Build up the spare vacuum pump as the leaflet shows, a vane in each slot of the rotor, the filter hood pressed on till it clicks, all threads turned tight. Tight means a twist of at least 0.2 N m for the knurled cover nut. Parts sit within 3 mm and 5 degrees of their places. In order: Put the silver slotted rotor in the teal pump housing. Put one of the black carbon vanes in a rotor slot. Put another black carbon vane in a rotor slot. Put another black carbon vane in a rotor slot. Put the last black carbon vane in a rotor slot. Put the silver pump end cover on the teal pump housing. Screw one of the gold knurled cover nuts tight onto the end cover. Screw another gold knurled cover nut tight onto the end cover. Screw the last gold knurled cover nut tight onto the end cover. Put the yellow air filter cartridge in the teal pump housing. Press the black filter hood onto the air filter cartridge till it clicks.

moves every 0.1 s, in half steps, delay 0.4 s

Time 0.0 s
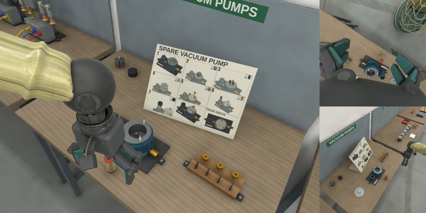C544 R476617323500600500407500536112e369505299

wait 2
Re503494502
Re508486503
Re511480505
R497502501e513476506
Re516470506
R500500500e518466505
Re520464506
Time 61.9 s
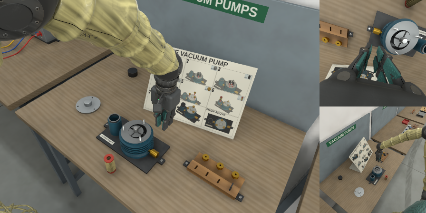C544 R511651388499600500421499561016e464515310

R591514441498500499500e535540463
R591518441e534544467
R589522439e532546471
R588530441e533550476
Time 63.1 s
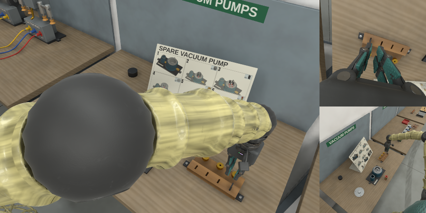C544 R567668350500600500420500560016e487543288

R496500502500500500500
hold
hold
hold
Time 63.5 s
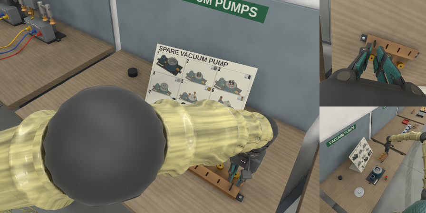C544 R568673349500600500420500560016e489547289

hold
hold
hold
hold
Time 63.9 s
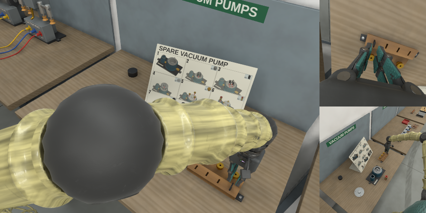C544 R568673349500600500420500560016e489547289

hold
R498510499500502500500
R498520499500506500500
R498522499
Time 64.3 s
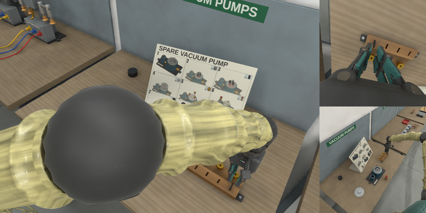C544 R568673349500600500420500560016e489548289

R497518501
R497510501
hold
hold
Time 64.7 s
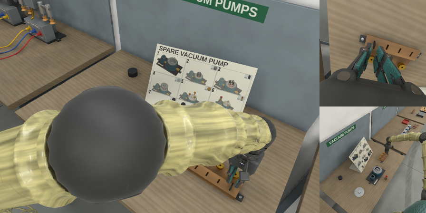C544 R568676349500600500421500562016e490548289

R497498501500500500484
hold
hold
R500498500
hold
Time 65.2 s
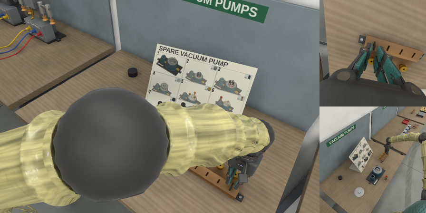C544 R568678349500600500421500562016e490550290

hold
R497482501
R497464501500498500500
R493442503500490500500e486476481
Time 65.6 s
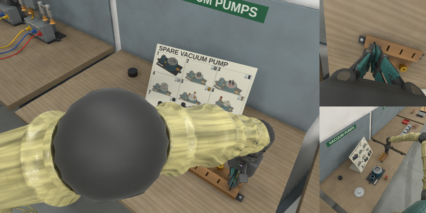C544 R568678348500600500421500562003e490550290

R487430505498482499500e482472473
R470422516498472499500e476462474
R454422525500466500500
R439428534499462502500
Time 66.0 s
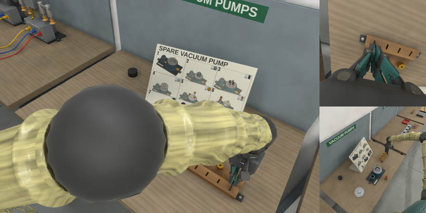C544 R568675348500600500421500561003e489548289

R429440537499462502500
R423450540499462502500
R419456542499462502500e477470484
R418462543499464502500
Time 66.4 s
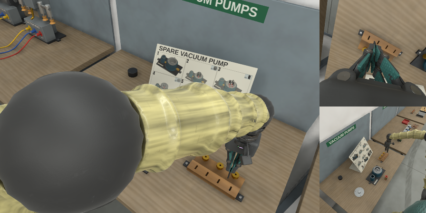C544 R561657353501600500409501542003e484540283

R418468543502464501500
R415472544501462503500
R414474546501462503500e484482499
R413478547499462502500e487486501
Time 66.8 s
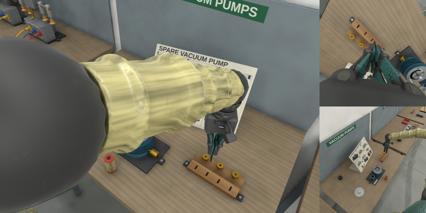C544 R544647362501600499401501514003e478531280

R413482547499462502500
R413484547501464503500
R413488547502464501500
R413492547502462501500e496490517
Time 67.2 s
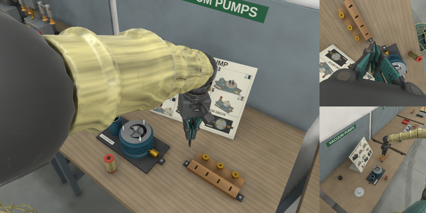C544 R526641371500600500401500485003e473525280

R411498546499462502500e501496520
R413504547499462502500
R414510548502462501500
R415522547502462501500
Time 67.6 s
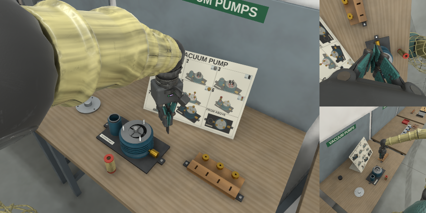C544 R507637382501600500409501458003e470521283

R419536542501464503500e510508546
R436550534501470503500e515516546
R456560526502478501500e515518546
R475552512e513516535
